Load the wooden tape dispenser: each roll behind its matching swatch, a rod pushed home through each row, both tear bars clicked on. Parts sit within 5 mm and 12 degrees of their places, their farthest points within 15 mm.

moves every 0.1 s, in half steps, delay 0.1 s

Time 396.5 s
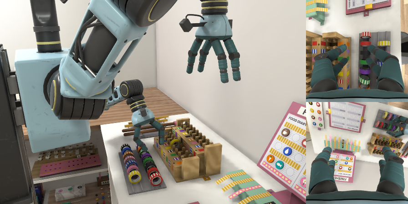C518 R534530396500600500453500588112t519434631i519566631m481566631r481434631e495487331 L494605442533584458406523474047t519532631i519469631m481468631r481532631e422586511

L431534420494502520500
L447526439495502514500
L467516465497502510500
hold
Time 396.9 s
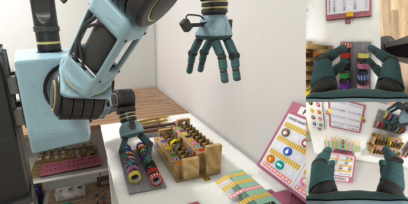C518 R534530396500600500453500588112t519434631i519566631m481566631r481434631e495487331 L482611428523586455404511474047t519532631i519469631m481468631r481532631e421591505

hold
L496500500
hold
hold
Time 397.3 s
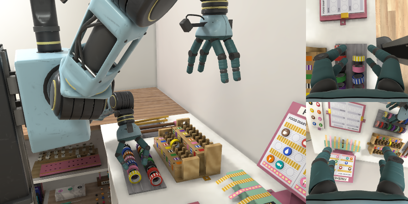C518 R534530396500600500453500588112t519434631i519566631m481566631r481434631e495487331 L480612426520586454404509474047t519532631i519469631m481468631r481532631e421592504

L496512500
L496526500
L494542497
L494550497498500500500
L494548497
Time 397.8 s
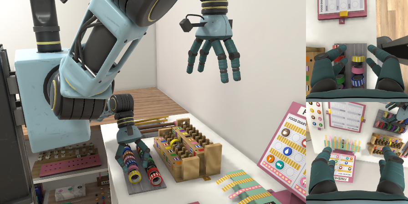C518 R534530396500600500453500588112t519434631i519566631m481566631r481434631e495487331 L480615426520587454404509474047t519532631i519469631m481468631r481532631e420592504

L496540500t500495500i500505500m500505500r500495500
L498526502
L498514502t500495500i500505500m500505500r500495500
Lt500495500i500505500m500505500r500495500
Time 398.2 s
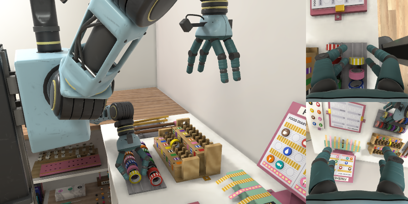C518 R534530396500600500453500588112t519434631i519566631m481566631r481434631e495487331 L480622425520586453404509474041t519529631i519471631m481471631r481529631e417593504

L498502500t500498499i500502499m500503499r500498499
Lt500497499i500504499m500506499r500495499
Lt500499499
Lm500505499
hold
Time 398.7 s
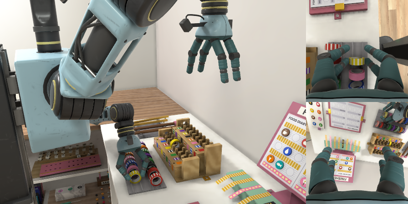C518 R534530396500600500453500588112t519434631i519566631m481566631r481434631e495487331 L480623425520586453404509474031t519524630i519477630m481473631r481527631e416593504

L498498500
L498484500
L498464502
L505432507
L515408517
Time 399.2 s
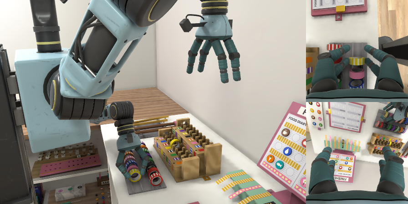C518 R534530396500600500453500588112t519434631i519566631m481566631r481434631e495487331 L480620425520586453404509474031t519524630i519477630m481473631r481527631e417593504

L537402537500500498500
L559408559
L576420575502498496500
L585428584
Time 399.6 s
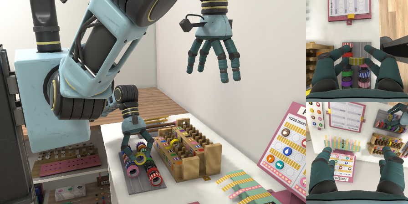C518 R534530396500600500453500588112t519434631i519566631m481566631r481434631e495487331 L486606431521586454404509474031t519524630i519477630m481473631r481527631e424590505

L590436590502498496500
L592444592500498496500
L594456595500498496500
L598468597500498496500
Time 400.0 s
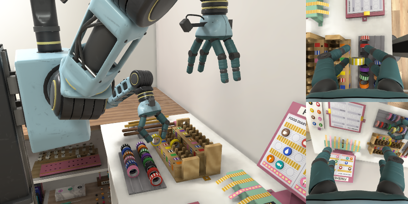C518 R534530396500600500453500588112t519434631i519566631m481566631r481434631e495487331 L500596445522586454404511473031t519524630i519477630m481473631r481527631e431584509

L600482599500498496500
L600490599
L600496599500498496500
L600498599502498496500
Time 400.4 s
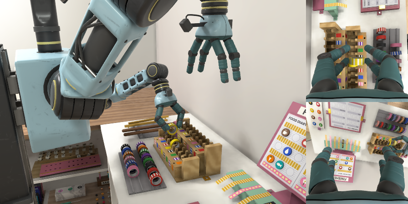C518 R534530396500600500453500588112t519434631i519566631m481566631r481434631e495487331 L516593461524586454404512473031t519524630i519477630m481473631r481527631e437578511

L598500597
L590500590
L574500573502498496500
L553500555
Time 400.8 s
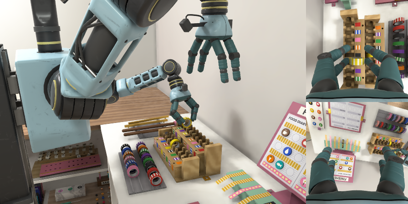C518 R534530396500600500453500588112t519434631i519566631m481566631r481434631e495487331 L532593476524586454405513473031t519524630i519477630m481473631r481527631e445571511

L531500533
L513500517502498498500
hold
hold
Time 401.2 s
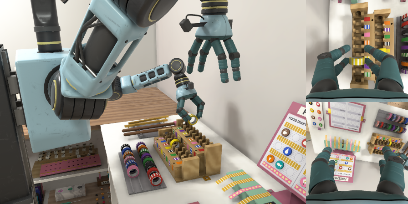C518 R534530396500600500453500588112t519434631i519566631m481566631r481434631e495487331 L537593481526586455405514472031t519524630i519477630m481473631r481527631e450567509

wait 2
L498516502
L500532502
L500550502
L498556500
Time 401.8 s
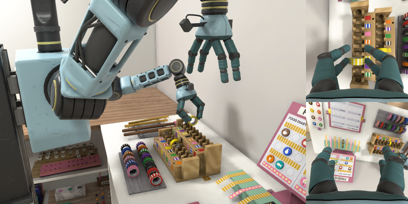C518 R534530396500600500453500588112t519434631i519566631m481566631r481434631e495487331 L537595481526586455405514472031t519524630i519477630m481473631r481527631e449568509

L498552500
L498542500
L496528500t500501500i500499500m500503499r500498499
L496516500t500504501i500495501m500499500r500501500
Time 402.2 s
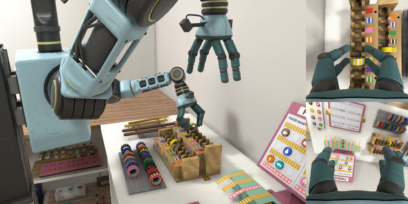C518 R534530396500600500453500588112t519434631i519566631m481566631r481434631e495487331 L538603481526586455405514472031t519524630i519477630m481473631r481527631e448571508

Lt500506501i500493501m500497500r500503500
Li500493501m500497500
Lr500502500
hold
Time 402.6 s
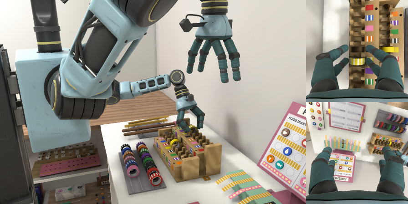C518 R534530396500600500453500588112t519434631i519566631m481566631r481434631e495487331 L538605481526586455405514472041t519529631i519472631m481471631r481529631e448571508

Lt500501500
hold
L498496500
L496480500
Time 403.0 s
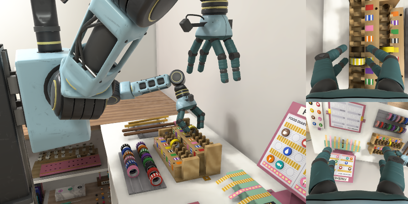C518 R534530396500600500453500588112t519434631i519566631m481566631r481434631e495487331 L538605481526586455405514472044t519530631i519470631m481470631r481530631e448571508

L490460497
L473438484
L453426468e482496523
L425440445500500502500e464512525
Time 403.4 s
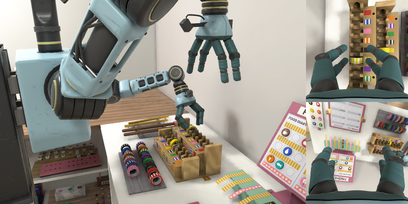C518 R534530396500600500453500588112t519434631i519566631m481566631r481434631e495487331 L536599480526586456405514472045t519530631i519470631m481470631r481530631e447571509

L402464427
L387486414
L380496407
L378502405498502504500
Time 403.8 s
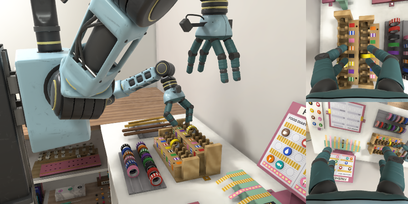C518 R534530396500600500453500588112t519434631i519566631m481566631r481434631e495487331 L522593469526586456405514471045t519530631i519470631m481470631r481530631e440574513

L378510403t500502500i500498500m500498500r500502500
L380522405498504504500
L384536407498504504500
L387552412497504506500
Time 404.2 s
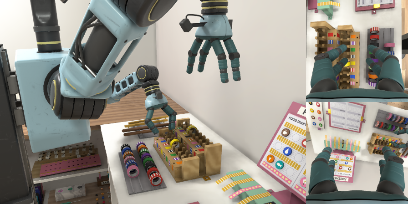C518 R534530396500600500453500588112t519434631i519566631m481566631r481434631e495487331 L503595454525586456405513472047t519532631i519469631m481469631r481531631e431580513

L391564414497504506500
L397572419497504506500
L404570425
L421558439498504504500
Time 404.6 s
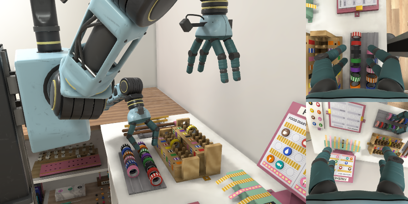C518 R534530396500600500453500588112t519434631i519566631m481566631r481434631e495487331 L487605441522586455404511473048t519532631i519468631m481468631r481532631e422587511

L440544455498502504500
L464526473
L481512486
hold
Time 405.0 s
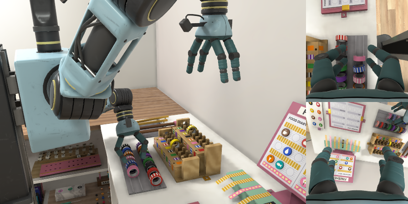C518 R534530396500600500453500588112t519434631i519566631m481566631r481434631e495487331 L478612434520586454404509474048t519532631i519468631m481468631r481532631e415590509

hold
hold
L498514502
L498528502
L496544502
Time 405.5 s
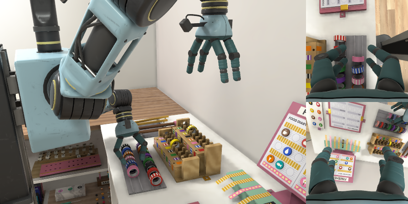C518 R534530396500600500453500588112t519434631i519566631m481566631r481434631e495487331 L478613434520586454404509474048t519532631i519468631m481468631r481532631e414590509

L496550502
L496548502
L496540502t500495500i500505500m500505500r500495500
L496526500
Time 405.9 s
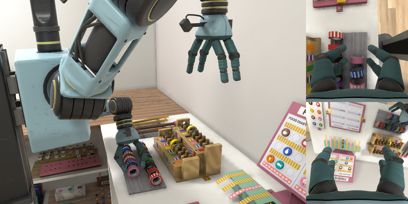C518 R534530396500600500453500588112t519434631i519566631m481566631r481434631e495487331 L478620434520586454404509474048t519532631i519468631m481468631r481532631e411591509

L498516500t500495500i500505500
Lt500495500i500506500m500505500r500495500
Lt500498500i500502500m500501500r500498500
Lt500497499i500505498m500505499r500495499
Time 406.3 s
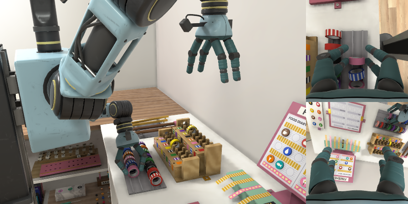C518 R534530396500600500453500588112t519434631i519566631m481566631r481434631e495487331 L478623434520586454404509474036t519526631i519474631m481472631r481527631e410591508

Li500504499
Li500503499
hold
L498498500
L498482500
L500462502
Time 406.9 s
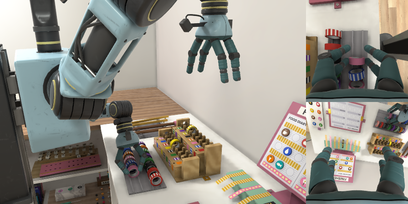C518 R534530396500600500453500588112t519434631i519566631m481566631r481434631e495487331 L478623434520586454404509474030t519523630i519478630m481473631r481527631e410591508

L508430505
L521406508
L551398518500500498500
L578404529
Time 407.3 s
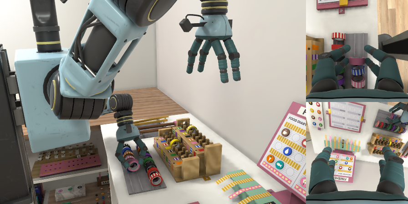C518 R534530396500600500453500588112t519434631i519566631m481566631r481434631e495487331 L479615435520586454404509474030t519523630i519478630m481473631r481527631e414590509

L601414539500498496500
L613422542501498494500
L621434545
L624446547501498494500
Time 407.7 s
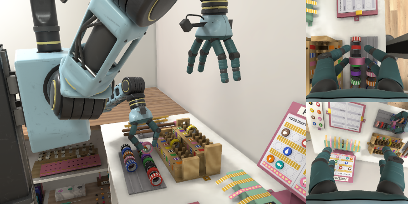C518 R534530396500600500453500588112t519434631i519566631m481566631r481434631e495487331 L493601440522586454404510474030t519523630i519478630m481473631r481527631e427587508

L630462550
L632476552
L634488552502498496500
L634494554
